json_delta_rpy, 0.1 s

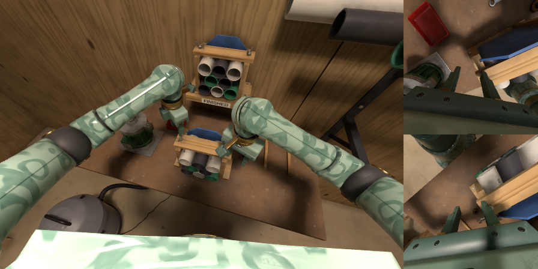R 379 -97 178, 0 0 -100, 56 83 0, 47. L 493 115 179, -1 0 -100, -80 -60 1, 46. Base. Head 3 54. Camera 115 4 664, 59 3 -81, 5 -100 0

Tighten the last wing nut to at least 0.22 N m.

{"right": {"position": {"x": 4.4, "y": 7.0, "z": -0.4}}, "left": {"position": {"x": -6.7, "y": -4.8, "z": -0.2}}}
